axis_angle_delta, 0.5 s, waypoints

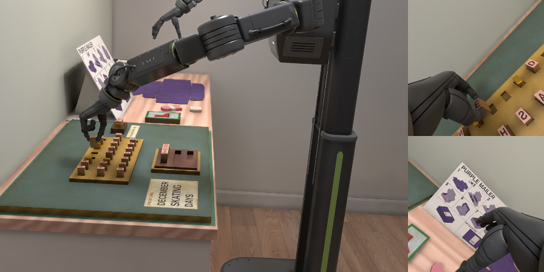R 475 -352 1100, 0 0 -100, 100 0 0, 81, tips 13 -10 103, 18 89 104, 3 90 105, -11 90 102, -24 88 86. L 633 280 889, -4 1 -100, -100 9 4, 5, tips 12 -27 104, 13 -53 105, 5 -37 56, -8 -34 51, -17 -33 46. Base. Camera 359 1654 1343, -2 -95 -30, -100 0 6

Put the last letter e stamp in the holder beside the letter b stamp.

right position: 0.0 0.0 -0.1; rotation: -0.16 -0.92 0.35 0.1
left position: -6.4 0.4 1.4; rotation: 0.16 0.25 -0.96 59.8; gripper: 0.0; thumb: 0.1 -1.1 -0.3; index: 0.1 1.0 -0.3; middle: 0.0 -0.1 -0.3; ring: -0.1 -0.1 -0.3; little: 0.0 -0.1 -0.2
base: 0.0 0.0 0.0
